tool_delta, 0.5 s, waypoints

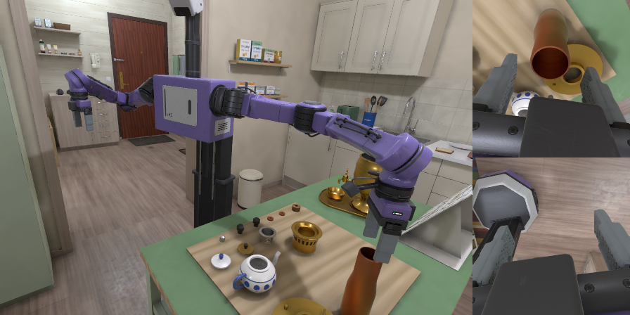R -691 294 1131, 0 100 0, -83 0 56, 94. L 338 351 460, 0 100 0, -22 0 -98, 75. Base. Camera 578, 2 34 94, 100 -6 0

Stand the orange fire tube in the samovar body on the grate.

R500500500 L498499578 B500500500
